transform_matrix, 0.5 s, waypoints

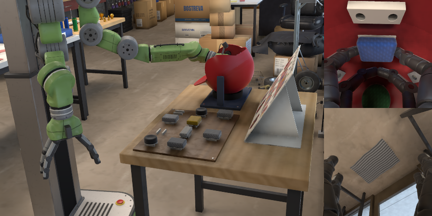R 261 -550 95, 0 0 -100, 78 63 0, 126, tips 18 -74 147, 18 74 147, -18 74 147, -18 -74 147. L 750 279 131, 93 -17 -32, -18 -98 -1, 51, tips 19 31 146, 18 -36 147, -18 -5 140, -18 5 139. Base. Camera 730 -1446 629, -20 91 -36, 98 19 -6
right matrix: -0.628 0.778 0.000 0.261 0.778 0.628 0.002 -0.550 0.001 0.001 -1.000 0.095; gripper: 0.126; thumb: 0.018 -0.074 0.147; index: 0.018 0.074 0.147; middle: -0.018 0.074 0.147; ring: -0.018 -0.074 0.147
left matrix: 0.310 -0.180 0.934 0.750 -0.067 -0.984 -0.168 0.279 0.948 -0.011 -0.317 0.131; gripper: 0.051; thumb: 0.019 0.031 0.146; index: 0.018 -0.036 0.147; middle: -0.018 -0.005 0.140; ring: -0.018 0.005 0.139
base: 0.000 0.000 0.000

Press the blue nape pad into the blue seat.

right matrix: -0.629 0.778 0.000 0.260 0.778 0.629 -0.003 -0.551 -0.002 -0.001 -1.000 0.094
left matrix: 0.305 -0.182 0.935 0.750 -0.068 -0.983 -0.170 0.279 0.950 -0.012 -0.313 0.131; gripper: 0.054; thumb: 0.019 0.032 0.146; index: 0.018 -0.038 0.147; middle: -0.018 -0.007 0.140; ring: -0.018 0.006 0.139
base: -0.001 0.000 0.001
